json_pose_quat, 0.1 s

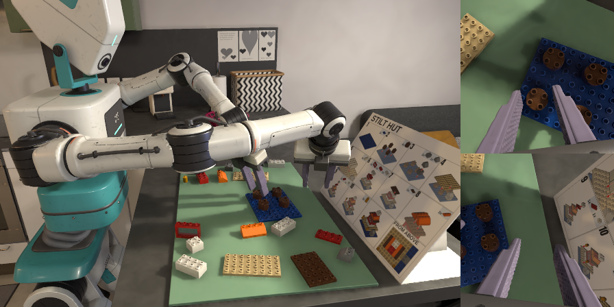R 685 -109 1010, 17 50 -85, 95 -32 0, 47. L 543 -4 947, 31 22 -93, 56 -83 0, 43. Base. Camera 353 -867 1415, 11 92 -37, 99 -13 -2
{"right": {"position": [0.685, -0.109, 1.010], "rotation": [0.159, -0.782, -0.560, -0.225], "gripper": 0.047}, "left": {"position": [0.543, -0.004, 0.947], "rotation": [0.059, -0.938, -0.289, -0.184], "gripper": 0.043}, "base": [0.000, 0.000, 0.000]}

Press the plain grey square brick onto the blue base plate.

{"left": {"position": [0.524, 0.011, 0.973], "rotation": [0.044, -0.953, -0.253, -0.158]}}
